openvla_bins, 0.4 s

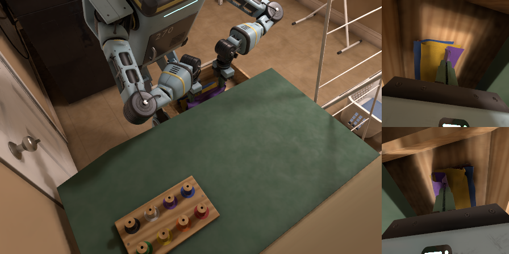R 1 -134 1188, 2 59 81, -55 -67 50, 2. L 152 -213 1248, 1 60 80, 53 67 -51, 2. Base. Camera 1645, 0 -58 -81

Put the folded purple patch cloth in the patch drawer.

114 121 153 124 131 126 2 114 121 153 123 130 126 10 128 128 128
